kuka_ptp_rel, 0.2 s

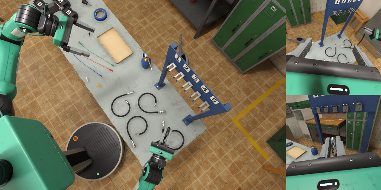R joints 3 31 -2 126 -127 35 -17, 590 -233 452, 85 52 -3, 52 -85 7, 15. L joints 57 63 -20 126 -90 73 19, 528 253 665, 61 -60 -52, -64 -76 11, 110. Torso joints 833. Camera 478 -173 1288, 14 18 -97, 80 -60 0

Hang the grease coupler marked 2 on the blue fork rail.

R: PTP_REL {A1 4.84, A2 -7.59, A3 -2.11, A4 -2.20, A5 -5.32, A6 -3.30, A7 -0.35}
R: GRIP(0.0)
L: PTP_REL {A1 -0.09, A2 0.09, A3 0.09, A4 0.04, A5 0.07, A6 -0.05, A7 -0.03}
